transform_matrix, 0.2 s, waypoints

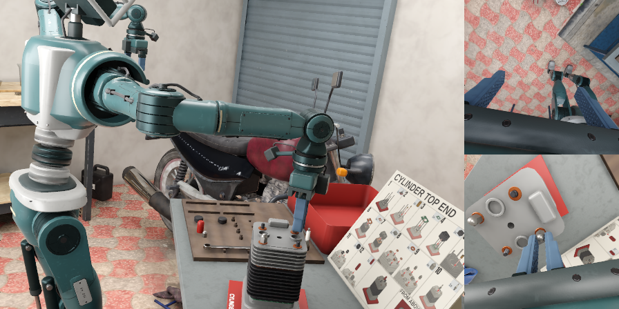R 297 -660 204, 0 0 -100, 81 59 0, 12. L 356 348 371, 0 0 -100, 0 -100 0, 110. Base. Camera -396 -1345 592, 57 78 -26, 82 -56 12
right matrix: -0.589 0.808 0.002 0.297 0.808 0.589 -0.003 -0.660 -0.004 0.000 -1.000 0.204; gripper: 0.012
left matrix: 1.000 0.002 0.000 0.356 0.002 -1.000 0.000 0.348 0.000 0.000 -1.000 0.371; gripper: 0.110
base: 0.000 0.000 0.000

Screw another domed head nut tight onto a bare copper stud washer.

right matrix: -0.158 0.987 0.000 0.294 0.987 0.158 0.005 -0.660 0.005 0.001 -1.000 0.204; gripper: 0.000
